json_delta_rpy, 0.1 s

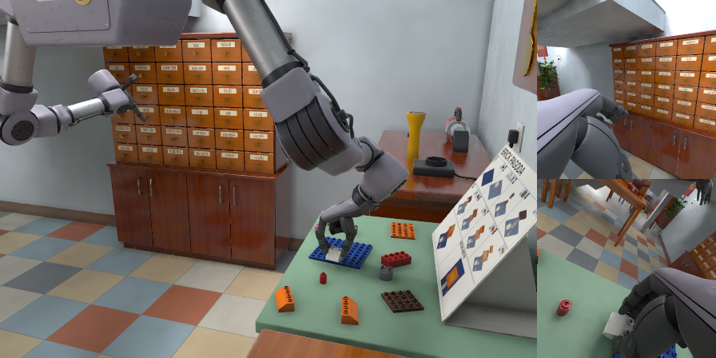R 274 -370 45, 0 1 -100, 11 99 1, 26, tips 14 26 124, 22 66 125, 5 67 125, -12 42 56, -28 40 51. L 511 436 294, 66 -9 -75, -46 -83 -30, 96, tips 15 12 123, 26 -105 124, 5 -106 125, -16 -106 122, -40 -102 103. Base. Camera -622 -661 496, 85 44 -29, 46 -89 -1

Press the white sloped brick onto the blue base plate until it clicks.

{"right": {"position": {"x": 6.1, "y": 4.5, "z": 1.3}, "rotation": {"roll": 0.1, "pitch": 0.0, "yaw": -4.1}, "grip": 0.11}}
